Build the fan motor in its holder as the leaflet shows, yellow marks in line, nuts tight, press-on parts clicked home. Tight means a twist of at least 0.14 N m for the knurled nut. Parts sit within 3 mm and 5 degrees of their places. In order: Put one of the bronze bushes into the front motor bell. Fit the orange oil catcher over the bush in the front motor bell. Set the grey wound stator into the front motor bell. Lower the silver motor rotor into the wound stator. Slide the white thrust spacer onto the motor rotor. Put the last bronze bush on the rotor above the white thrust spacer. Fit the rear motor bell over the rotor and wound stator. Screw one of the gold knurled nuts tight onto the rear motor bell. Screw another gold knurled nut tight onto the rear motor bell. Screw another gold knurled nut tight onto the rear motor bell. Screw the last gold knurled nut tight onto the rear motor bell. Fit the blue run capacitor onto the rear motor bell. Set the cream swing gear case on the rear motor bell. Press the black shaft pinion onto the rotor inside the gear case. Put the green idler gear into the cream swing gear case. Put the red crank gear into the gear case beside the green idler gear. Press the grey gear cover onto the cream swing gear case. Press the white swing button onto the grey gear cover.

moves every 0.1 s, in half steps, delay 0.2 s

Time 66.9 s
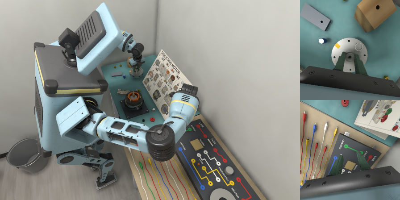C548 R548698390500600500548500588042e514636321 L478721523489598517583500556027e415643537

L511434398499488502500
L514434395500488500500
L517434393500488500500e548458454
L517438393499488502500e550458444
L518440392500488500500e549464441
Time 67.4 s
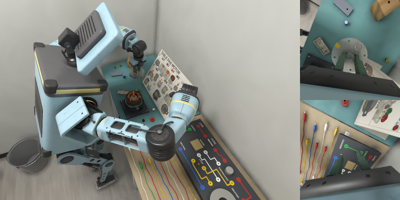C548 R548698390500600500548500588042e514636321 L482701495487598516576499565027e426632527

L518444390500488500500e548472438
L518452390498488499500e548474432
L518460385500488500500e549476422
L515470380500490500500e549482416
L512498379499490502500e549500416
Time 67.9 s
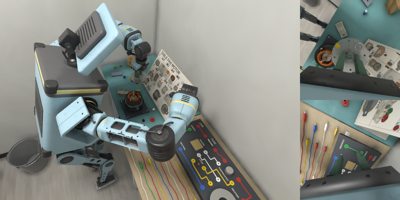C548 R548698390500600500548500588042e513636321 L487687464485598515568499573027e440623508

L510516383498488499500e545506416
L507526405498490499500e536512430
L505526432500494500500e526514446
L504516465500496500500
L501504490
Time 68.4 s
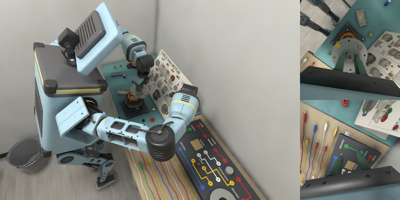C548 R548698390500600500548500588042e514636321 L490690436483598513561499579027e451625488

hold
hold
hold
hold
L487500512
L472502524500502500500
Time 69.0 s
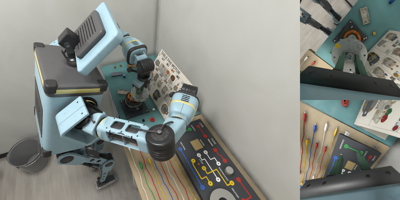C548 R548698390500600500548500588042e514636321 L490691435484598513560499580027e451625487

L465500528
L465500528497502501500
L467500526
L472504524500502500500e482488527
L485514514
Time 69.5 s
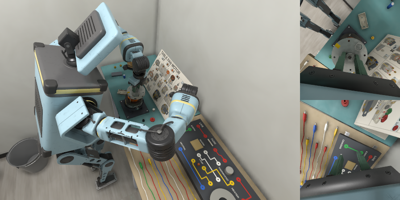C548 R548698390500600500548500588042e514636321 L482692441484598512562500579027e447624497

L494524504
L500530500
L501530498
L501530498
L500528500
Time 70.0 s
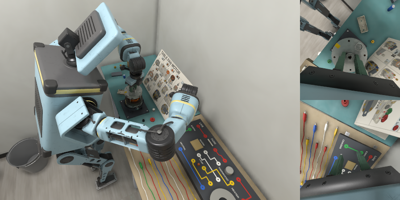C548 R548698390500600500548500588042e514636321 L479697444484598513562500578027e447626499

L500520500
L500512500
L500508500
L500508500
hold
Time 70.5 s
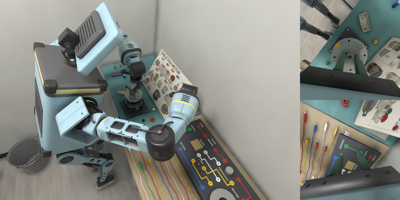C548 R548698390500600500548500588042e514636321 L479703443484598513562500578027e448629499

hold
L500500500
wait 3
L502500501
L502504501
L502508501
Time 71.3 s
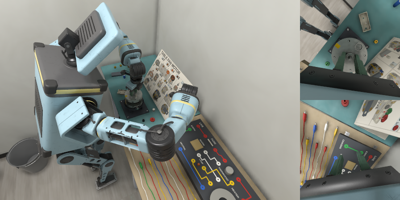C548 R548698390500600500548500588042e514636321 L479704443484598513562500578027e448630499

L502510501
L501514503
L501514503
hold
hold
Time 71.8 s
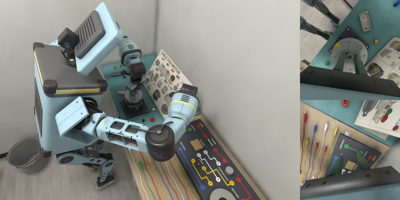C548 R548698390500600500548500588042e514636321 L479704443484598512562500578027e448630499

L501504503
L501496503
L503496503
L503496503
L501496504
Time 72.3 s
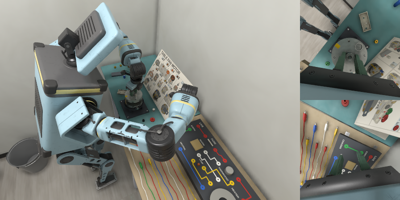C548 R548698390500600500548500588042e514636321 L479704443484598512562500578027e448630499

L498498506
L497498501
L497500497
L499500496e501494490
L505498498
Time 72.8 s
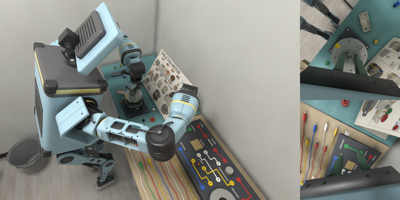C548 R548698390500600500548500588042e514636321 L479704443484598512562500578027e448630499

L506498502
L502500505
L501500504
L499500504
L498498499
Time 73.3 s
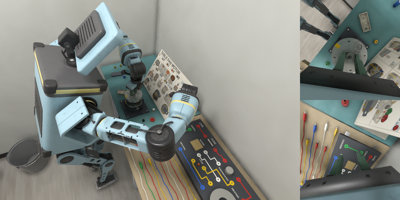C548 R548698390500600500548500588042e513636321 L479704443484598512562500578027e448629499

hold
hold
L502500501
L502504501
L500508500
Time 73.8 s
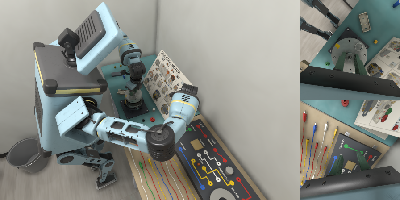C548 R548698390500600500548500588042e514636321 L479704443484598513562500578027e448629499

L500510500
L500510500
hold
hold
L500506500
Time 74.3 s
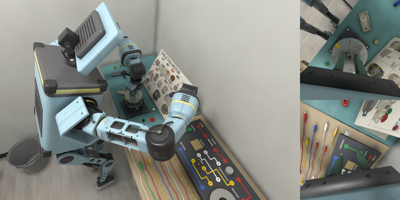C548 R548698390500600500548500588042e514636321 L479705443484598513562500578027e448630499

hold
hold
L500504500
L500502500500500500510
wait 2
L500500500
L500494500
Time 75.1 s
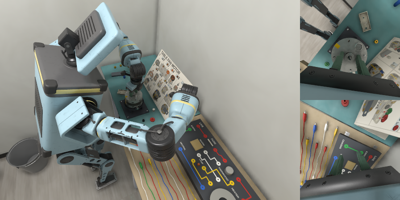C548 R548698390500600500548500588042e514636321 L479706444484598513562500578037e448630499

L500468500
L499440502500498500500
L499428504500490500500e482460502
L499432508501478503500e479460505
L504456529501466503500e479476518
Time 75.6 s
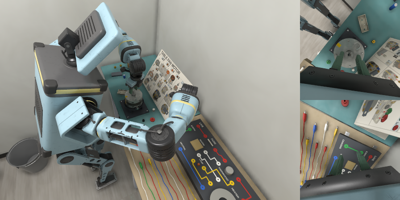C548 R548698390500600500548500588042e514636321 L479695444484598512560500580037e446624499

L508480554501454503495e477492534
L508494586501436504500e465500557
L507498606500420506500e454504570
L508500615500412506500e447504570
L507498617500410506500e442504566
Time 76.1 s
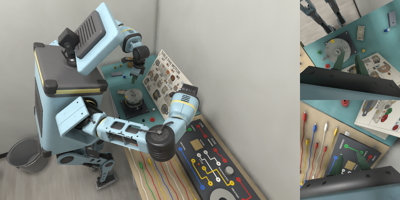C548 R548698390500600500548500588042e514636321 L481688462476597502511501599032e437622511

L507496617500412506500e442508562
L511496619498412506500e444510554
L517496619497410503500e449512548
L524502617497410503500e459516538
L539506612497412503500e476520525
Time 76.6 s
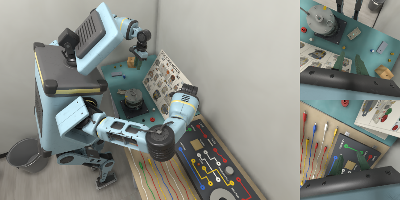C548 R548698390500600500548500588042e514636321 L483687494479596480432501573032e422624527

L556514605497412503500e498526512
L574520595495410502500
L593528580494410500500
L609536558496412501500
L616546539496412499500
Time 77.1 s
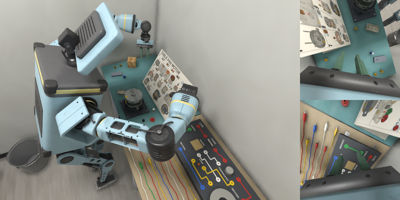C548 R548698390500600500548500588042e514636321 L500692522502594466400500495032e423633530

L609566526497410497500
L592586522495410496500
L567602522497412497500
L548610521498414495500
L531596515498430495500
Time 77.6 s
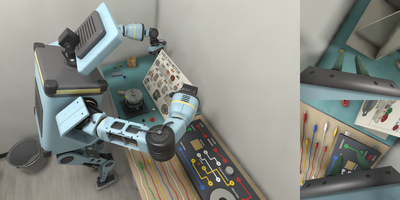C548 R548698390500600500548500588042e514636321 L525712532529593476438499421032e437648522

L517572511499448496500
L510538501501472496500
L503514497501492498500
hold
hold
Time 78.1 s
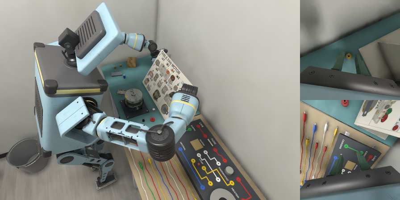C548 R548698390500600500548500588042e514636321 L530727535540591489475500403032e437654522

hold
L498520499
L497538501501500503500
L499536502
L502520501500500500468
L500508500
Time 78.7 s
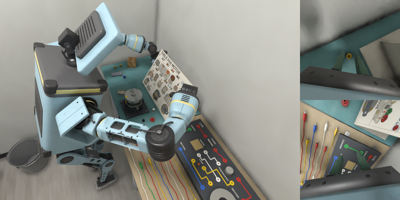C548 R548698390500600500548500588042e514636321 L529733535539592490475500403032e438658521

hold
hold
L500500500
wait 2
L498464499500506500500
L495428496500514500500
